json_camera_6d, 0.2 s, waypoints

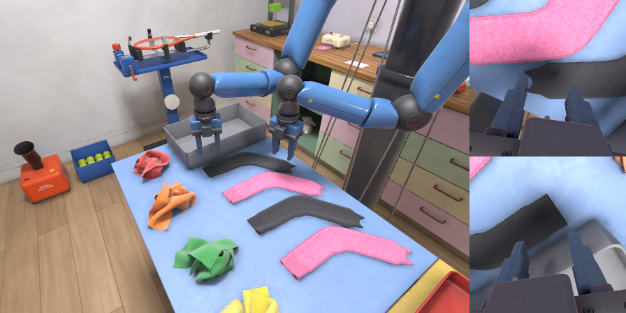R -87 -25 865, 3 79 61, -99 11 -9, 48. L 161 -13 851, 3 79 61, -79 -36 50, 45. Base. Camera 607, -3 -79 -62
{"right": {"position": [-0.087, -0.025, 0.865], "rotation": [0.135, 0.606, -0.784, -0.990, 0.107, -0.088], "gripper": 0.048}, "left": {"position": [0.161, -0.013, 0.851], "rotation": [-0.613, 0.498, -0.614, -0.790, -0.357, 0.499], "gripper": 0.045}, "base": [0.000, 0.000, 0.000]}

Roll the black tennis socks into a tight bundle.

{"right": {"position": [-0.081, 0.012, 0.894], "rotation": [0.467, 0.532, -0.706, -0.883, 0.312, -0.350], "gripper": 0.039}, "left": {"position": [0.167, 0.003, 0.896], "rotation": [-0.485, 0.546, -0.683, -0.874, -0.278, 0.398], "gripper": 0.038}, "base": [0.000, 0.000, 0.000]}
